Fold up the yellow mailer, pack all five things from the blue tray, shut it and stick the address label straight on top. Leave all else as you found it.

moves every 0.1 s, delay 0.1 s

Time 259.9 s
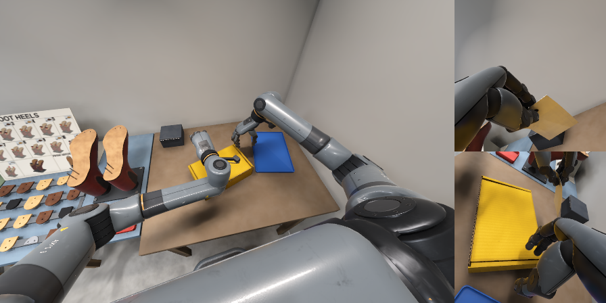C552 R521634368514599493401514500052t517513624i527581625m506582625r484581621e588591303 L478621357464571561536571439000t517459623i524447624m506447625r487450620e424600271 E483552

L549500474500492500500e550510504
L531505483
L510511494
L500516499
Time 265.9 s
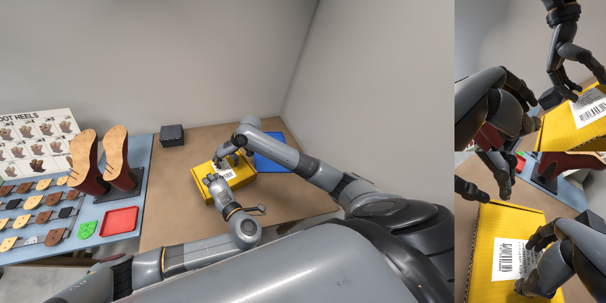C552 R500642343513599493401513504058t517512624i527581625m506592629r484581621e587600294 L486632315463573557540568438018t517470623i525437625m506436625r486436621e431618246 E483552

R514502475m500491496 L453486480491511496500e446488455
R509509483499500499500m500494498 L450487484489512495500e438475464
R505513492m500497499 L450487487489512494500e436462467
R502514497 L464491490492509496500e453465475
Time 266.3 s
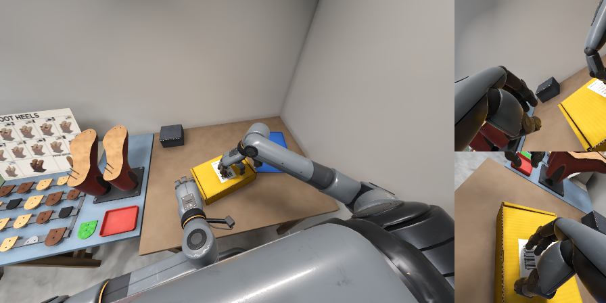C552 R506644333514599493401514505053t517512624i527581625m506582625r484581621e595600286 L463625306481585549531552421018t517470623i525437625m506436625r486436621e400608222 E483552

R500512498 L485496495
R500510499
R501510500 L501500501
R502510500m500502501
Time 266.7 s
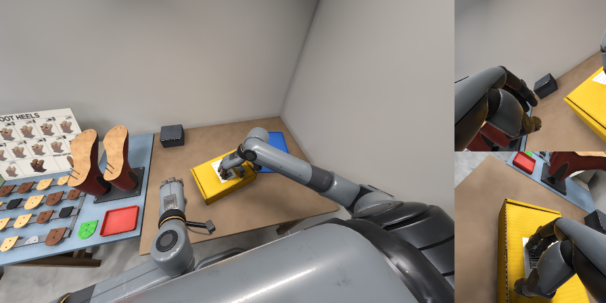C552 R505647333513599493401513504051t517512624i527581625m506579623r484581621e595601285 L459624305484587547529550418018t517470623i525437625m506436625r486436621e395604220 E483552

Rr500501500
R503510500m500504502
Rr500502500
Rm500505502
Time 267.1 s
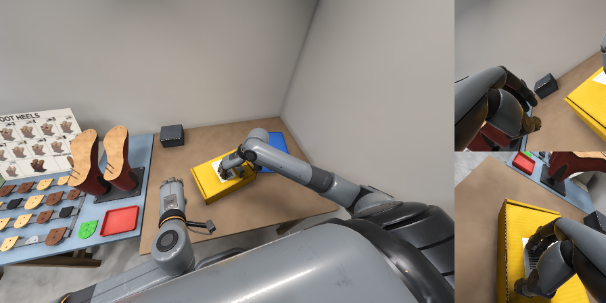C551 R505647334512599494401512504050t517512624i527580624m506578623r484580621e595601285 L459624305483586547529550419018t517470623i525437625m506436625r486436621e395604220 E483552

Rm500506503
L500500501
Rm500507503r500502500 L501500500
L501500500
Ri500501501m500508503
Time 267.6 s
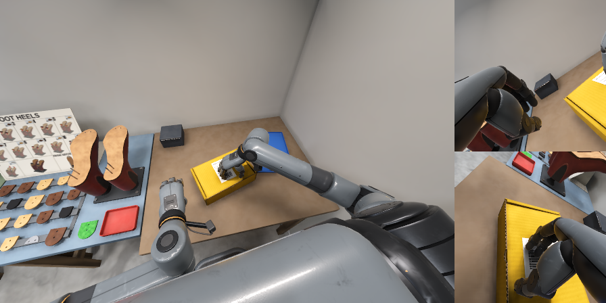C551 R505647334511599494401512504051t517512624i527580624m506579623r484582621e595601285 L459624304483586547529550419018t517470623i525437625m506436625r486436621e395605220 E483552

hold
Rm500509504r500499500
R503509500m500509503
R503503500i500502500m500510503
R503496500
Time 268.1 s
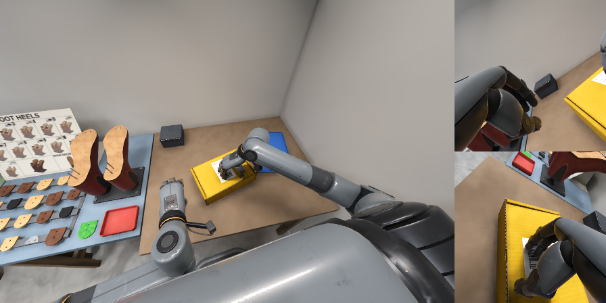C551 R506647334512599494401512504052t517512624i527581625m506580625r484582621e595601285 L459624304483586547529550419018t517470623i525437625m506436625r486436621e395605220 E483552

R502484500i500500499m500509502
R503473503499502499500
R516473513502510502500m500495499
R531480523504519504500m500493498
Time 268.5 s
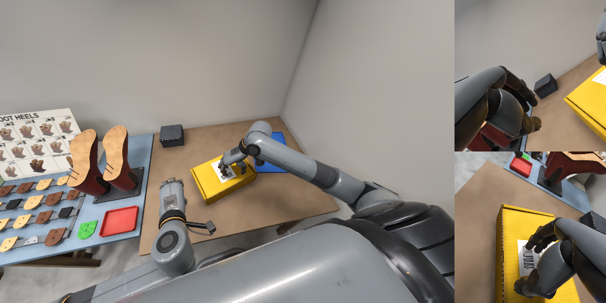C552 R509637336512599493401512511056t517512624i527581624m506588627r484581621e598598285 L460624304483587547529550418018t517470623i525437625m506436625r486436621e396604219 E483552

R539484528504524505500m500493498
R541484529505525505500m500497499e516496473
R540484529505524505500
R538484529505524505500
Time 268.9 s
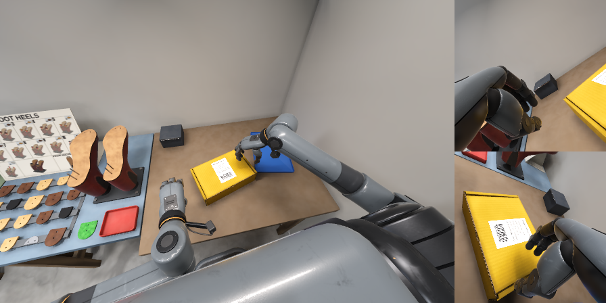C552 R524631347503600497409504542052t517512624i527581624m506581625r484581621e604596276 L459624304483587547529550418018t517470623i525437625m506436625r486436621e395604219 E483552

R538484529506525505500
R536486526505523504500
R523491516503514502500 L500500500
R508497506
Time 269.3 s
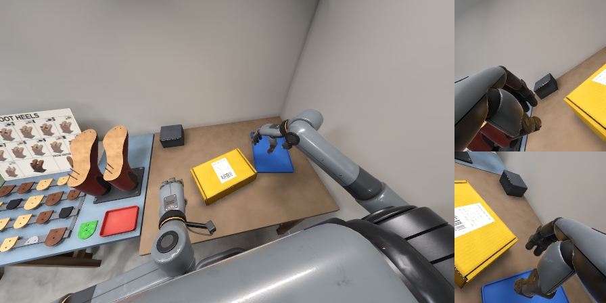C552 R540624359495600504430493571052t517512624i527581624m506581625r484581621e607596267 L459624304483587547529550418018t517470623i525437625m506436625r486436621e395604219 E483552

hold
hold
hold
hold
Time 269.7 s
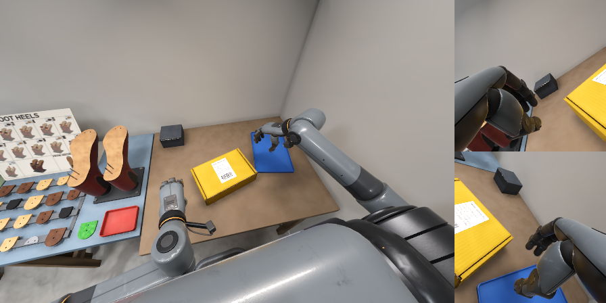C552 R540624359495600505430493571052t517512624i527581624m506581625r484581621e607596267 L459624304483587547529550418018t517470623i525437625m506436625r486436621e395604219 E483552

R483503499497487498500
R466505497495474495500
R461509496494470493500e487494545
R460513494493470493500e480498543
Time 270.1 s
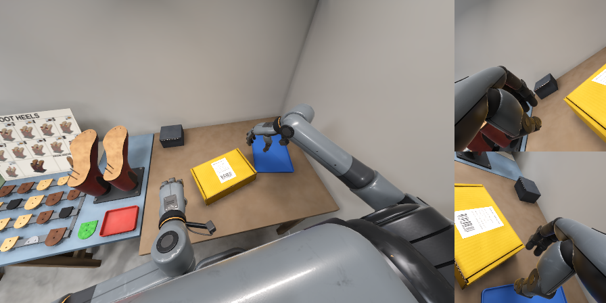C552 R529627358502600498412502547052t517512624i527581624m506581625r484581621e604593280 L459624304483587547529550419018t517470623i525437625m506436625r486436621e395604219 E483552

R459516491494470494500e475500541
R460518488494472494500e471503536
R460526485496480496500
R462531485498489498500
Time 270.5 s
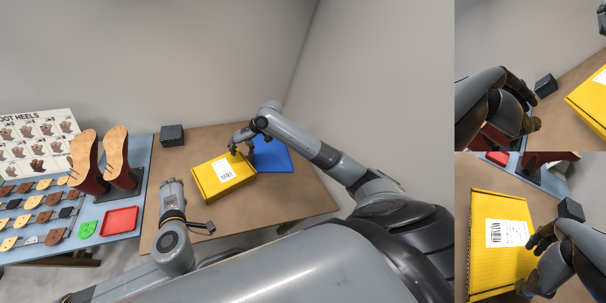C552 R511635352513599492401513508052t517512624i527581624m506581625r484581621e592595295 L459624304483587547529550419018t517470623i525437625m506436625r486436621e395604219 E483552

R476528489
R491520496500499500500
R500516498
R501513500
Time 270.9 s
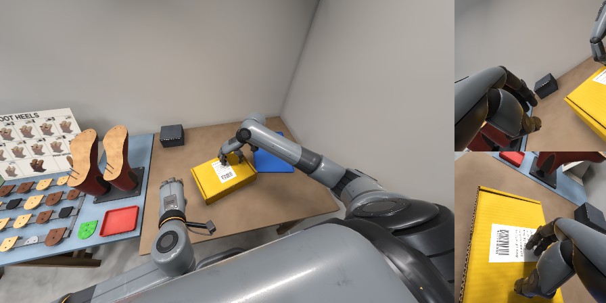C552 R505645350514599492401515504052t517512624i527581624m506581625r484581621e588599295 L459624304483587547529550418018t517470623i525437625m506436625r486436621e395604219 E483552

R500511500
R501512499500500500500
hold
R503511500i500501501m500504502
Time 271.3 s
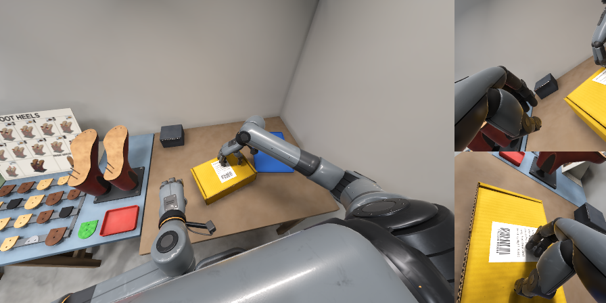C551 R504647351512599494401512504050t517512624i527580624m506578623r484580621e588599296 L459624304483586547529550419018t517470623i525437625m506436625r486436621e396604220 E483552

Rm500505502
Rm500506503
R503509500t500498500i500504501m500509503r500504501 Lt500503500i500497500m500498500r500498500
R503504500t500495500i501508500m500514502r499507501 Lt500508500i501492500m500492500r499492500
R503496500i501509500m500515502 Lt500513500i501487500m500487500r499489500
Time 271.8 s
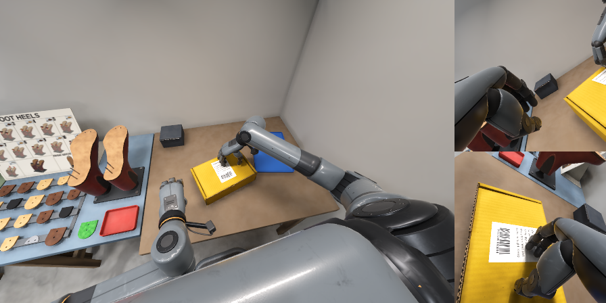C551 R504646350511599494401512504051t517512624i527581625m506579624r484582621e588599295 L459624304483586547529550419021t517472623i525435625m506435625r486435621e395604220 E483552

R502485501i501508500m500515502r500505500 Lt500516500i502484500m500484500r499485500
R505474502500502499500i500501500m500511501r500501499 Lt500515500i501485500m500485500r499486500
R519473505502511501500i500498500m500498499r500499499 Lr499489500
R533479507504520504500i500497500m500493499r500499500
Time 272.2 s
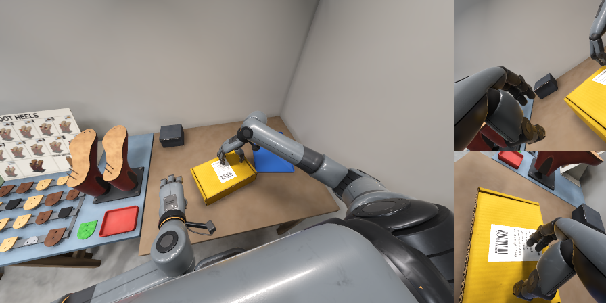C552 R507639350512599493401513507067t517508624i527589625m506595626r484587621e592596293 L459624304483587547529550418057t517489624i527416625m506416625r484417621e396604219 E483552

R540483509505524505500m500493499
R541484510505524505500m500496500
R539484510504524505500
R538484510504524505500m500499500
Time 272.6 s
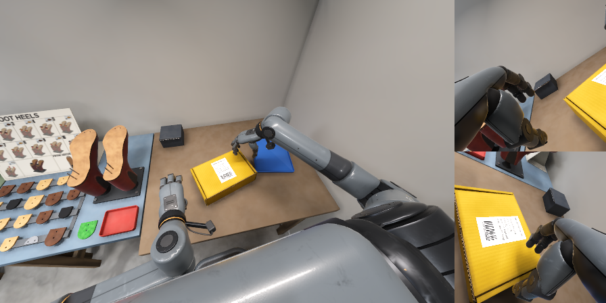C552 R523631355503600497409504542063t517507624i527586625m506587625r484587621e604594279 L459624304483587547529550418062t516492624i527414625m506414625r484414621e395604219 E483552

R539484510505524505500e512502465
R537485509505523505500
R523491505503514503500
R508497502
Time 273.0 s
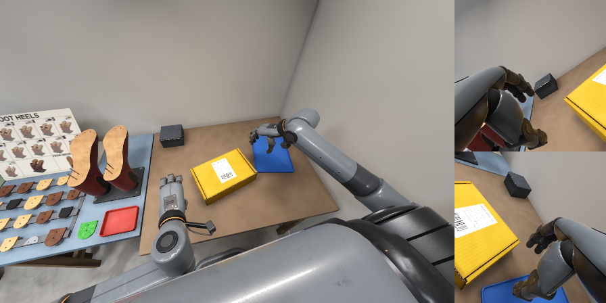C552 R539625359495600504429493570063t517507624i527586625m506586625r484587621e608595267 L459624304483587547529550418062t516492624i527414625m506414625r484414621e395604219 E483552

hold
R499500501500500499500
hold
R500500499
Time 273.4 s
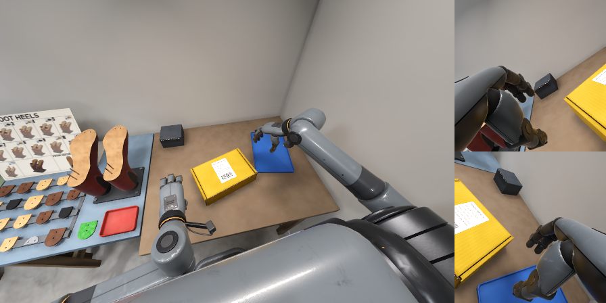C552 R540624359495600505430493571063t517507624i527586625m506586625r484587621e608595267 L459624304483587547529550418062t516492624i527414625m506414625r484414621e396604219 E483552

hold
hold
L500500499
hold
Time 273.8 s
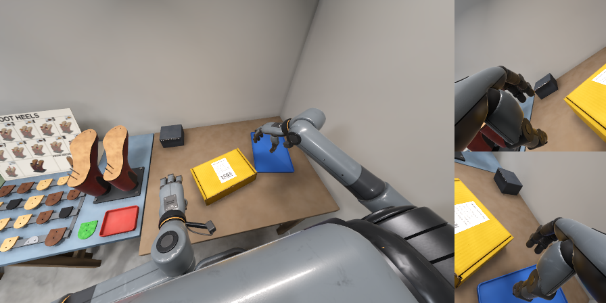C552 R540624359495600505430493571063t517507624i527586625m506586625r484587621e608595267 L459624304483587547529550418062t516492624i527414625m506414625r484414621e395604219 E483552

hold
hold
hold
hold
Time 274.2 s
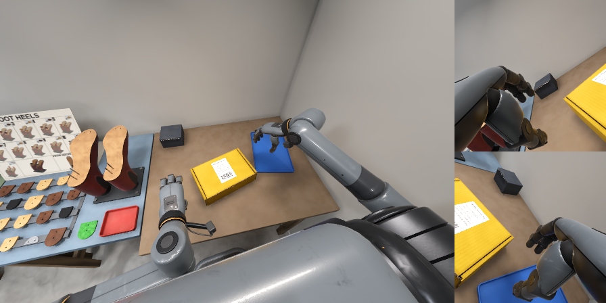C552 R540624359495600505430493571063t517507624i527586625m506586625r484587621e608595267 L459624304483587547529550418062t516492624i527414625m506414625r484414621e395604219 E483552

hold
hold
hold
hold
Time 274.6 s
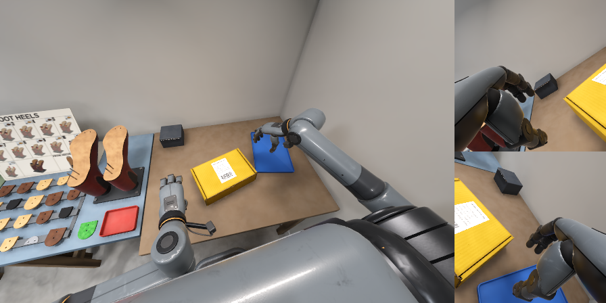C552 R540624359495600505430493571063t517507624i527586625m506586625r484587621e608595267 L459624304483587547529550418062t516492624i527414625m506414625r484414621e395604219 E483552

hold
hold
hold
hold
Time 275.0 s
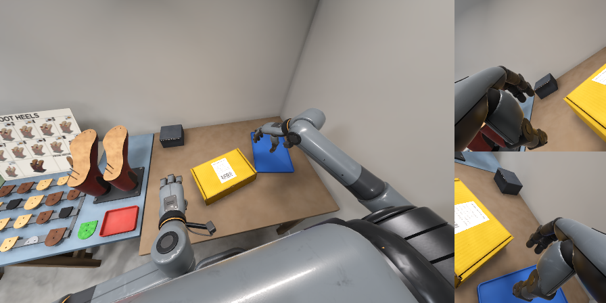C552 R540624359495600505430493571063t517507624i527586625m506586625r484587621e608595267 L459624304483587547529550418062t516492624i527414625m506414625r484414621e395604219 E483552

done
